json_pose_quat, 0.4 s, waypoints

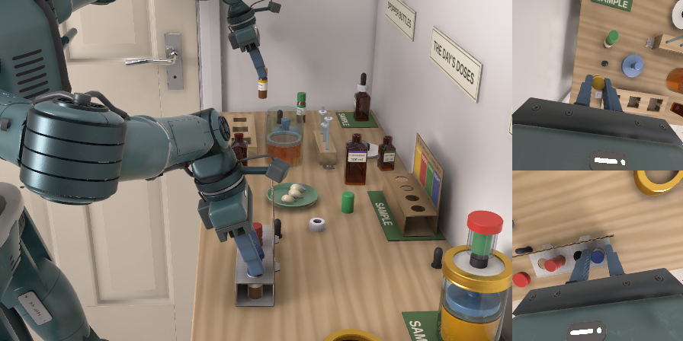R 449 -173 66, 34 -1 -94, -3 -100 0, 29. L 486 587 127, 35 -2 -94, -3 -100 1, 20. Base. Camera 429 -1000 589, 2 91 -42, 100 -3 0
{"right": {"position": [0.449, -0.173, 0.066], "rotation": [0.003, 0.985, -0.014, 0.174], "gripper": 0.029}, "left": {"position": [0.486, 0.587, 0.127], "rotation": [0.006, 0.984, -0.016, 0.178], "gripper": 0.020}, "base": [0.000, 0.000, 0.000]}

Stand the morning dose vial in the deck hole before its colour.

{"right": {"position": [0.449, -0.179, 0.128], "rotation": [0.002, 0.984, -0.015, 0.175]}, "left": {"position": [0.483, 0.536, 0.200], "rotation": [0.006, 0.984, -0.015, 0.177], "gripper": 0.015}}
